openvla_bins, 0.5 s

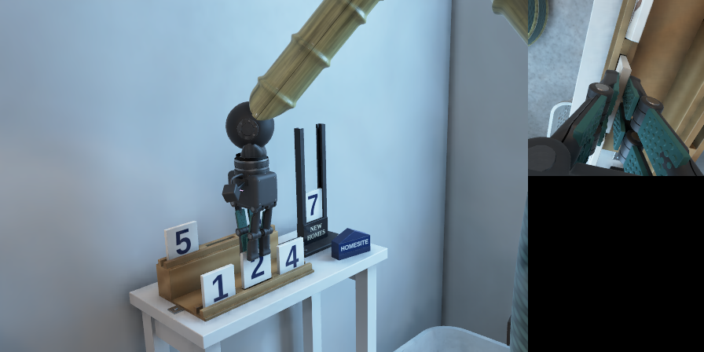R -17 135 1028, 3 97 23, -68 -15 72, 7. Camera 459, -5 -97 -24

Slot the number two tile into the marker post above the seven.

132 48 124 128 128 128 1
